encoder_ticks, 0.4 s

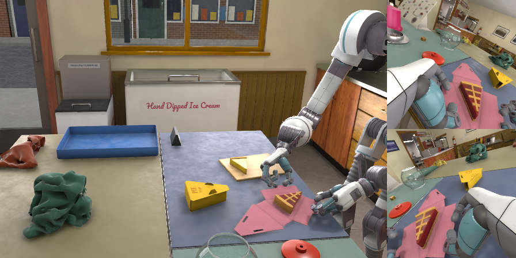R joints 27 16 -31 100 14 -45 69, 697 45 33, 21 71 -68, 96 -28 0, 11, tips 25 35 134, 27 78 136, 9 55 79. L joints 17 39 -25 106 13 -30 94, 677 193 36, 42 -71 -57, -86 -52 1, 20, tips 24 -30 133, 25 -87 135, 9 -54 92. Torso joints 539. Base. Camera 1598 901 722, -48 -80 -36, -86 50 3
2350,2229,1691,3184,2210,1533,2828,11,25,35,134,27,78,136,9,55,79,2240,2488,1759,3251,2193,1704,3121,20,24,-30,133,25,-87,135,9,-54,92,539,0,0,2048

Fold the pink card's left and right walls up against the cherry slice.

2357,2214,1682,3182,2180,1501,2828,0,25,44,130,28,68,132,9,55,79,2268,2499,1731,3266,2176,1618,3110,21,24,-29,133,25,-87,135,9,-55,92,541,0,0,2048
